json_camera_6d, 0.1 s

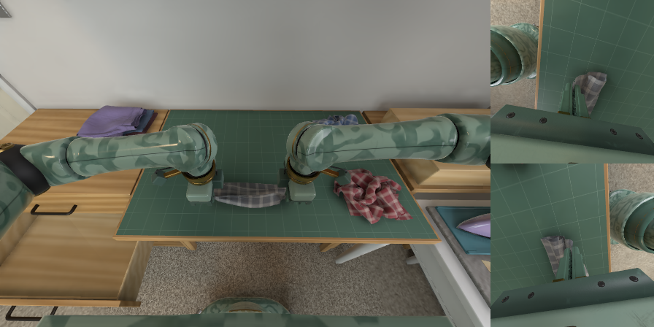R 120 88 494, -1 58 82, 0 82 -58, 3. L -95 91 493, 1 58 81, 1 -81 58, 3. Base. Head 0 52. Camera 1323, 0 -62 -78
{"right": {"position": [0.120, 0.088, 0.494], "rotation": [1.000, 0.007, 0.002, -0.005, 0.817, -0.577], "gripper": 0.003}, "left": {"position": [-0.095, 0.091, 0.493], "rotation": [-1.000, -0.002, 0.011, 0.008, -0.814, 0.581], "gripper": 0.003}, "base": [0.000, 0.000, 0.000], "head": [0.002, 0.901]}

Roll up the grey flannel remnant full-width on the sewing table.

{"right": {"position": [0.120, 0.088, 0.493], "rotation": [1.000, 0.007, 0.002, -0.005, 0.815, -0.579], "gripper": 0.002}, "left": {"position": [-0.095, 0.091, 0.493], "rotation": [-1.000, -0.002, 0.010, 0.008, -0.813, 0.583], "gripper": 0.002}, "base": [0.000, 0.000, 0.000], "head": [0.002, 0.902]}
